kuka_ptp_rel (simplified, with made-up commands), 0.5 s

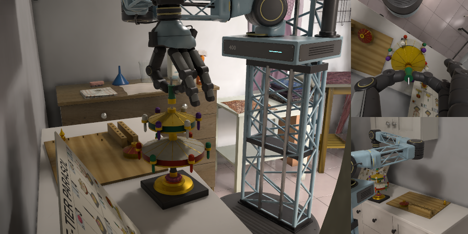R joints 30 89 98 102 -86 96 -27, 691 221 1083, 0 3 -100, -17 99 3, 12, tips 0 -21 157, 30 95 176, 0 15 160, -30 98 175. Torso joints 639. Base. Camera 1205 898 1283, -58 -76 -30, -79 61 -2

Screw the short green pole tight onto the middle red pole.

PTP_REL {A1 0.01, A2 0.22, A3 -0.48, A4 0.06, A5 -0.33, A6 -0.43, A7 -0.01}
GRIP(0.0)
SET_ring({ring_x 0.0, ring_y -3.8, ring_z 1.1})
